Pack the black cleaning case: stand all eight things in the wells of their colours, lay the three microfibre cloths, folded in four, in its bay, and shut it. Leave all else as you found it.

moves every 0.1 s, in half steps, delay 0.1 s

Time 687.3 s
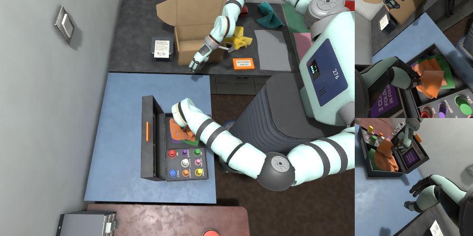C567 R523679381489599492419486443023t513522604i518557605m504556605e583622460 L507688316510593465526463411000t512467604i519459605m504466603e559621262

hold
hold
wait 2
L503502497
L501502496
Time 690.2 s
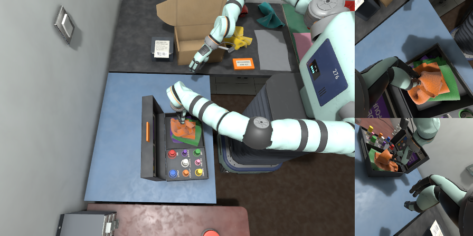C567 R523679381489599492419486443023t513522604i518557605m504556605e583622460 L507699326519580443525439424000t512467604i519459605m504466603e557629290

L503510506
L503506503497500500500
hold
hold
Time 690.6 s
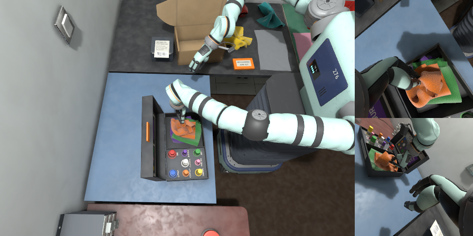C567 R523679381489599492419486443023t513522604i518557605m504556605e583622460 L507701328520576439523436427000t512467604i519459605m504466603e558632296

hold
hold
hold
L504498496501500501500
L504494493504502501500
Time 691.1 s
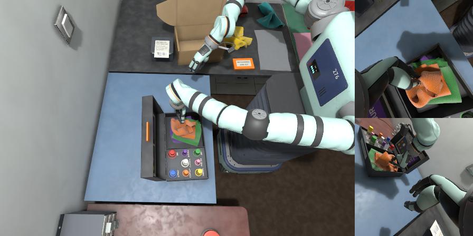C567 R523679381489599492419486443023t513522604i518557605m504556605e583622460 L507701328520576439524436427000t512467604i519459605m504466603e558632296

L504488487509502503500
L504480482513502504500
L504474479516504504500
L504472476517506502500
